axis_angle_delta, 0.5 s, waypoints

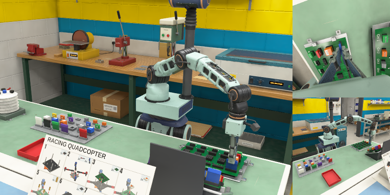R 407 551 83, 0 0 -100, 100 1 0, 6. Base. Camera 1628 828 744, -83 -47 -32, -50 87 2

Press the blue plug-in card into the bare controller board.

position: 0.0 0.0 0.1; rotation: -0.99 -0.16 0.00 0.5; gripper: 2.4
base: 0.0 0.0 0.0
